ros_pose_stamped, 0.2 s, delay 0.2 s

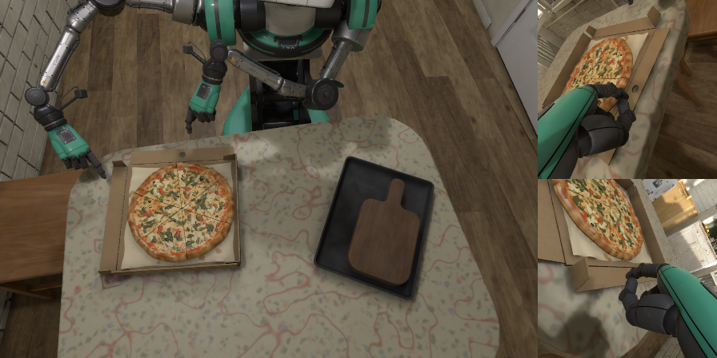R 513 -617 794, 27 -9 -96, 71 69 14, 0, tips 33 78 94, 29 110 122, 6 40 64, -10 38 59, -22 37 54. L 371 -273 802, 5 5 -100, -81 59 -1, 0, tips 33 -78 95, 28 -110 121, 5 -40 64, -10 -38 59, -22 -37 55. Camera 1021 -134 1725, -42 4 -90, 7 100 1
right_pose: {position: {x: 0.5133, y: -0.6166, z: 0.7945}, orientation: {x: 0.391, y: 0.909, z: 0.012, w: 0.146}}
right_gripper: {position: 0.0000}
right_thumb: {thumb_x: 0.0331, thumb_y: 0.0777, thumb_z: 0.0944}
right_index: {index_x: 0.0286, index_y: 0.1097, index_z: 0.1216}
right_middle: {middle_x: 0.0055, middle_y: 0.0405, middle_z: 0.0638}
right_ring: {ring_x: -0.0099, ring_y: 0.0378, ring_z: 0.0591}
right_little: {little_x: -0.0222, little_y: 0.0371, little_z: 0.0541}
left_pose: {position: {x: 0.3708, y: -0.2730, z: 0.8016}, orientation: {x: -0.452, y: 0.891, z: 0.012, w: 0.035}}
left_gripper: {position: 0.0000}
left_thumb: {thumb_x: 0.0330, thumb_y: -0.0779, thumb_z: 0.0948}
left_index: {index_x: 0.0285, index_y: -0.1098, index_z: 0.1209}
left_middle: {middle_x: 0.0052, middle_y: -0.0405, middle_z: 0.0638}
left_ring: {ring_x: -0.0097, ring_y: -0.0376, ring_z: 0.0590}
left_little: {little_x: -0.0216, little_y: -0.0375, little_z: 0.0545}

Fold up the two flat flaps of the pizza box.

right_pose: {position: {x: 0.5281, y: -0.6308, z: 0.7632}, orientation: {x: 0.399, y: 0.913, z: 0.026, w: 0.083}}
right_thumb: {thumb_x: 0.0331, thumb_y: 0.0776, thumb_z: 0.0944}
right_index: {index_x: 0.0286, index_y: 0.1095, index_z: 0.1217}
right_middle: {middle_x: 0.0055, middle_y: 0.0405, middle_z: 0.0637}
right_ring: {ring_x: -0.0100, ring_y: 0.0370, ring_z: 0.0593}
right_little: {little_x: -0.0221, little_y: 0.0371, little_z: 0.0540}
left_pose: {position: {x: 0.3718, y: -0.2693, z: 0.7685}, orientation: {x: -0.452, y: 0.891, z: 0.013, w: 0.035}}
left_thumb: {thumb_x: 0.0330, thumb_y: -0.0778, thumb_z: 0.0947}
left_index: {index_x: 0.0287, index_y: -0.1103, index_z: 0.1212}
left_middle: {middle_x: 0.0052, middle_y: -0.0405, middle_z: 0.0637}
left_ring: {ring_x: -0.0097, ring_y: -0.0377, ring_z: 0.0588}
left_little: {little_x: -0.0214, little_y: -0.0372, little_z: 0.0549}
